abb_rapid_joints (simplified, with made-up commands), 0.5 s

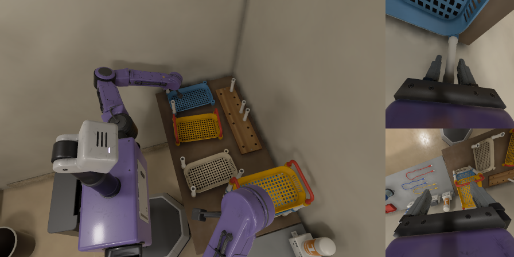R joints 155 36 67 90 16 -142 107, 390 -166 1398, 0 0 -100, 0 100 0, 94. L joints 93 112 64 107 -103 -101 150, 245 692 940, -24 57 -79, -92 -38 0, 40. Torso joints 834. Base. Camera 292 -225 2051, 5 47 -88, 99 -15 -2
T_ROB_R: MoveAbsJ [155.1,36.4,67.4,89.5,16.1,-142.0,107.1], v10, fine, tool0;
T_ROB_R: g_MoveTo 94.0;
T_ROB_L: MoveAbsJ [93.3,111.9,63.7,106.6,-102.8,-101.5,149.6], v10, fine, tool0;
T_ROB_L: g_MoveTo 39.9;
Set_torso [834.4];
Set_base [0.0,0.0,0.0];

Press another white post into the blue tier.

T_ROB_R: MoveAbsJ [154.9,36.3,67.5,89.3,16.0,-142.0,107.0], v10, fine, tool0;
T_ROB_L: MoveAbsJ [96.5,112.7,75.7,111.7,-98.1,-110.6,138.1], v200, fine, tool0;
